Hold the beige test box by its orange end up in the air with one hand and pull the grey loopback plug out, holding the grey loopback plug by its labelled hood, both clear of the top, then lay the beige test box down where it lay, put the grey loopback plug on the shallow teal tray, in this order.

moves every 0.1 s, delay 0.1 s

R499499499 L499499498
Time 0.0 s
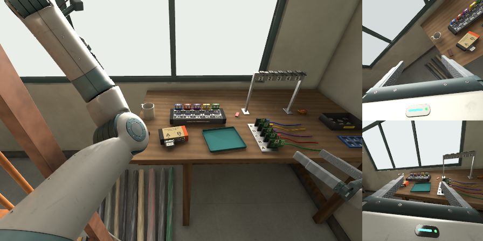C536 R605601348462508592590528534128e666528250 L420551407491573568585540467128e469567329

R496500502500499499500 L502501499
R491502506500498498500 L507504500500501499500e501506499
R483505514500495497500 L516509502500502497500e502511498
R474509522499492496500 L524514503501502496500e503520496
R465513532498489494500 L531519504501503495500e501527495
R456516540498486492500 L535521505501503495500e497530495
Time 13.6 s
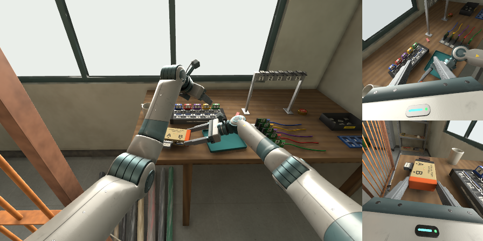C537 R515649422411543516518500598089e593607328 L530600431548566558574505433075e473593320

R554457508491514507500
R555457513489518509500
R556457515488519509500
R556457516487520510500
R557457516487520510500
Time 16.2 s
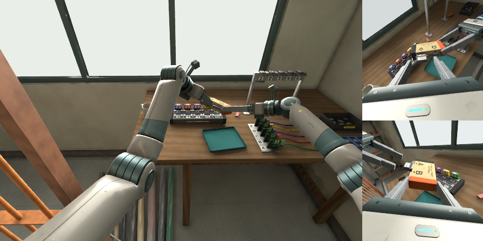C537 R561616435420534550560540569089e625596317 L531601433548566558574505433075e473592320

L511515514500501498500e501480507
L511515513e499479508
L508512510e498481507
L506509507
L503505504
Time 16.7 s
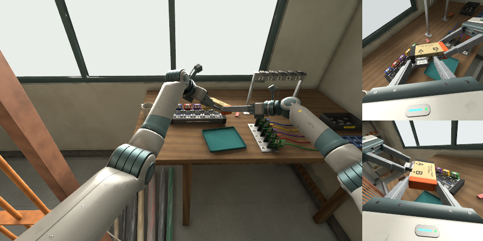C537 R561616435420534550560540569089e625596316 L535607438550566557573504432075e473586322

hold
hold
hold
hold
L499498498500500500460
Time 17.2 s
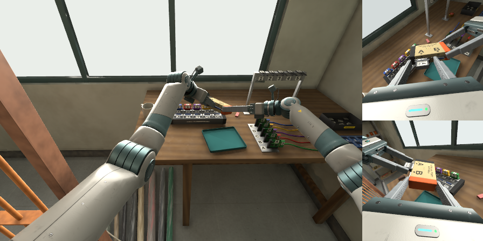C537 R561616435420534550560540569089e625596316 L536608439550565557573504432075e473585323

L499498498500500500460
L499498497500500500460
L500498497500500500490
R499498500501499501500 L498497496500500500490
R499499502502497502500 L496496493499500501490
R499499503503495502500 L494495491
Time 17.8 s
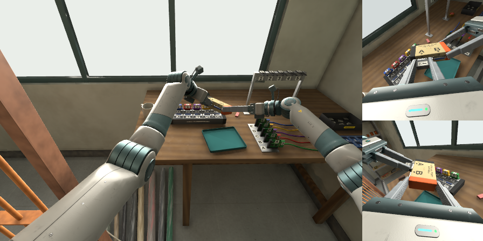C537 R562616435420534549559540570089e624596317 L536608439549566558574504433041e473585323

R500500504502495502500 L493494490
R500499501501501500500 L493494491
R500497495498509497500 L493494491
R500495490496516495500 L494494492
R501494487495520495500
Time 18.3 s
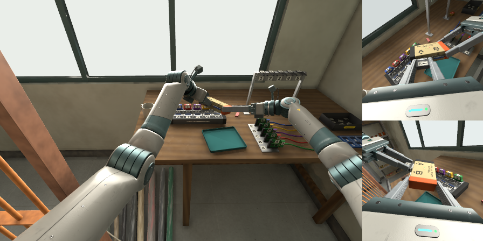C537 R560616434417532546556540573089e624596317 L534607437549566557573504432041e472588322

R502497492 L496494493499500501500
R504500501499506499500 L496495494
R505504511502496502500 L496496494
R506506517504491503500 L495496495
R504505513503496501500
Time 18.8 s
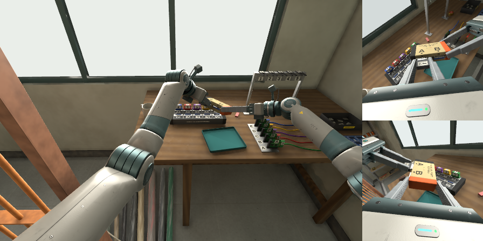C537 R560615433419534549559541570089e625596317 L534606437548567557573504432041e471588322

R501499501500504499500 L495496495
R498494489498509497500 L496496495
R498493484497512497500 L497496495
R497493489 L496496495
R498497497501499501500 L495496495
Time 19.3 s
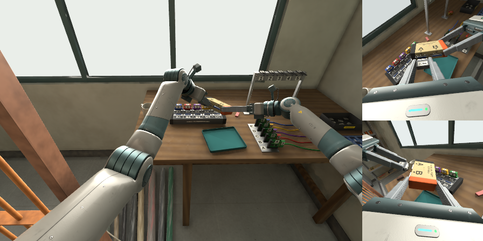C537 R561615433425537555566540564089e630595313 L532605435548567556573504432041e471589322

R499500503502494503500 L495497495
R499499504
R499499502502497502500 L498498497
hold
hold
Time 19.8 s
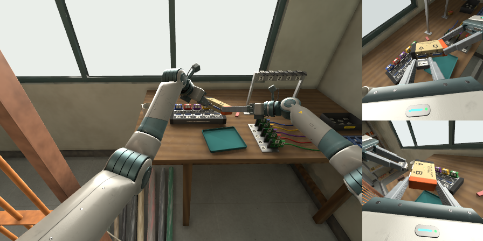C537 R561616434422535552562540567089e627596314 L531605434548567556573504432041e470591321

hold
hold
R497501499501499500500
R494506499502498499500
R488516499504495498500
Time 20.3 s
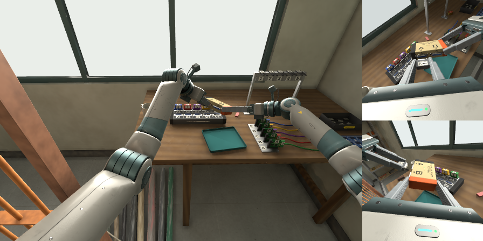C537 R561616434422535551562540568089e626597315 L531605434548567556573504432041e470591322

R481526499506492497500
R470534496508488496500
R460537493510485494500
R451535487511483493500
R446530482512481493500
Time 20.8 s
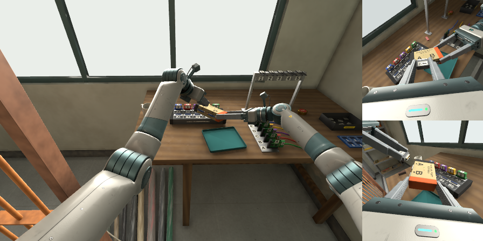C537 R552628433417535543554530579089e616602320 L531605434548567556573504432041e470591322

R444527479512481493500
R444525478512480493500
R444525478512480493500
R444525478512481493500
R444526480511482493500
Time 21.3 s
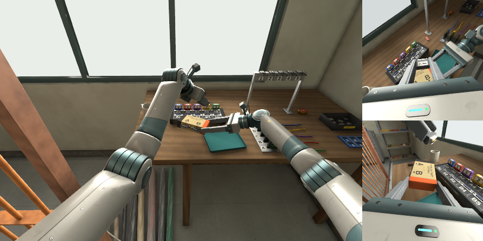C537 R530640426411539526532512594089e602606325 L531605434548567556573504432041e470591322

R446527483510484494500
R451528489507488496500
R459528494
R471524497
R483518499
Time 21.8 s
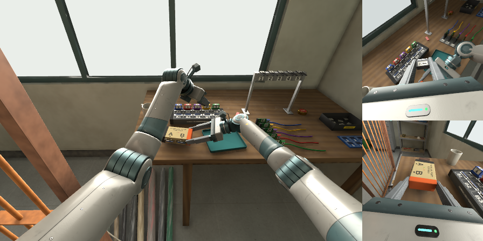C537 R512651422411542514515501599089e587607330 L531605434548567556573504432041e471591322

R492510498
R496505498500500500514
hold
R499500498
hold
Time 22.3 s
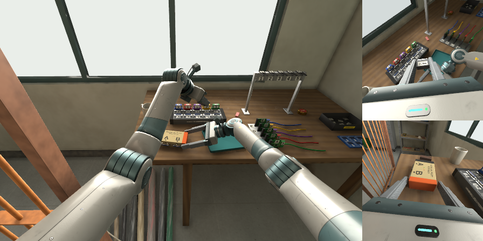C537 R508656422410542514515500599103e583608331 L532605434548567556573504432041e471591322

hold
R504499499501501500500
R508501501501503500500
R512502507500505500500
R514502514500507500500
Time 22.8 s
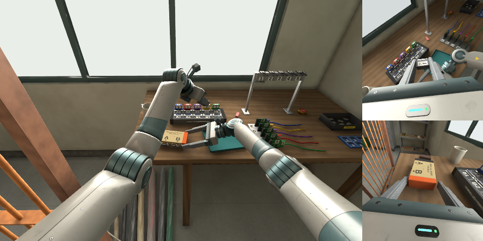C537 R511656423411542516517500598103e585608330 L532605434549567556573504432041e471591322

R514501520500509500500
R513501523500510499500
R512500524500510499500
R511499524500510499500
R509498520500508500500
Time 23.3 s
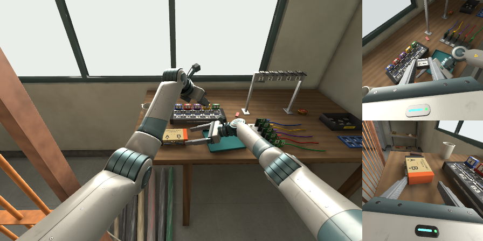C537 R516657432413543526529500596104e582606332 L531605434548567556573504432041e471591322

R507498515500507500500
R509496507
R513493500
R524488493
R535483488
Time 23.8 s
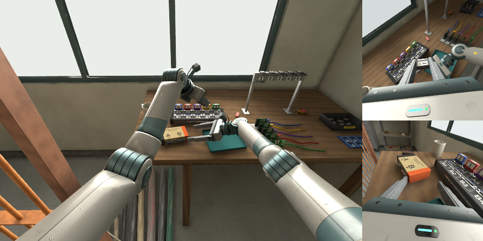C537 R521656436415543531535500594103e584605332 L532605434549567556573504432041e471591322

R548479486500500498500
R556478486 L500499498
R561477488499500497500 L504500499
R563477489499500497500 L510503501501500499500
R564477490499500497500 L522507504502500498500e510489501
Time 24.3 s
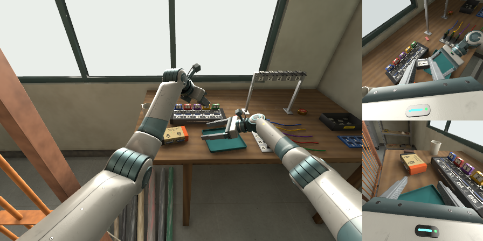C537 R542648432417545531535500594103e603604326 L533605434549567556573504432041e471590322

R565477490499499497500 L533514505502501497500e511484503
R566477490499499497500 L545520506504501496500e512481504
R566477490499500496500 L550528504505502495500e514482502
R565477490499500496500 L549536501506502492500e512492498
R564477490499500496500 L543542495508503490500e508508495
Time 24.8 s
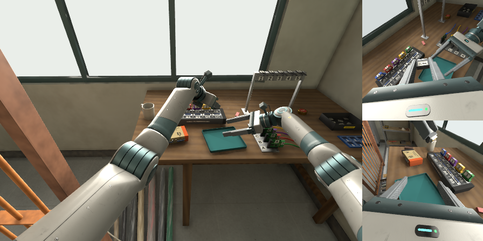C537 R568640429419550531535500594103e616596323 L550614437553562558572503431041e475585322

R560478491499500497500 L532549488509503488500e500533488
R554480492499500497500 L520553481510504487500e493552481
R541485493 L508555474511505486500e485567474
R530488494499500498500 L500552469511505486500e481570469
R517492495 L493546469510504487500e480563469
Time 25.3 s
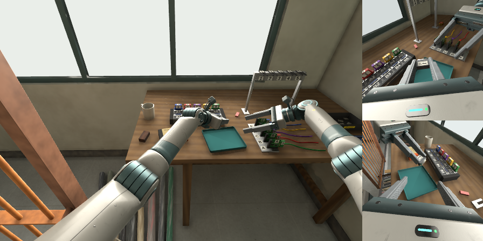C537 R588633426420553530535500594103e621588323 L558634431565545562569501427041e472605315

L490538471509503488500
L490528477507503491500
L492519484505502494500
L495510490
L497504494
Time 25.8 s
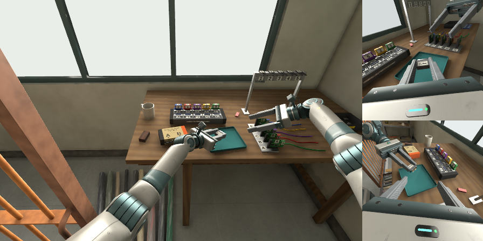C537 R590632426421553530535500594103e622587324 L555646423571531563566500425041e466620306

hold
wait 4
L499498497
hold
hold
hold
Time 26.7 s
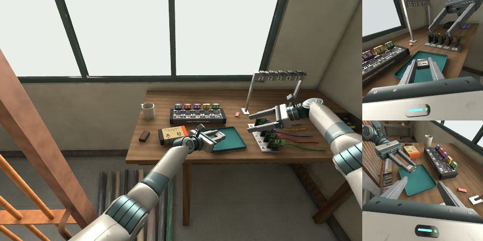C537 R590632426421553530535500594103e621587324 L555646423572531563566500425041e465621305

L500503499
L500510499499500500500
L500519501499500501500
L499526501498499502500
L499525501
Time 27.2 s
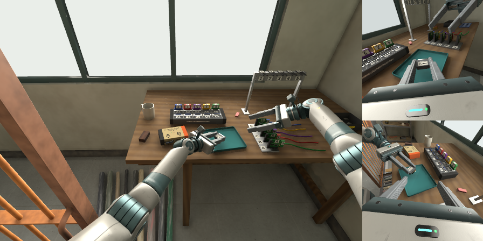C537 R590632426421553530535500594103e621587324 L555652423571532562566500425041e467620306

L499520500
L499511499
hold
hold
hold
